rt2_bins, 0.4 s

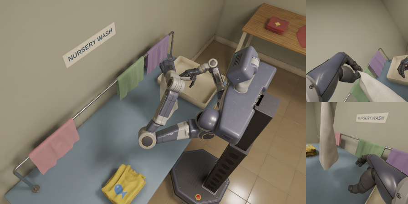R 396 -182 1044, 5 61 -79, 82 42 38, 73, tips 15 3 124, 23 91 125, 6 91 125, -10 40 66, -22 39 60. L 426 48 1343, 41 -40 -82, -58 57 -57, 0, tips 14 -37 125, 25 -47 125, 9 -50 127, -10 -43 56, -22 -42 51. Base. Camera -19 852 2218, 34 -51 -79, -81 -58 3

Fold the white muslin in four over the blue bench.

0 132 152 119 153 171 120 62 128 128 128 128 128 128 128 128 128 128 128 128 128 128 128 130 132 136 128 128 128 255 128 128 128 128 128 128 128 128 128 128 128 128 128 128 128 128 128 128
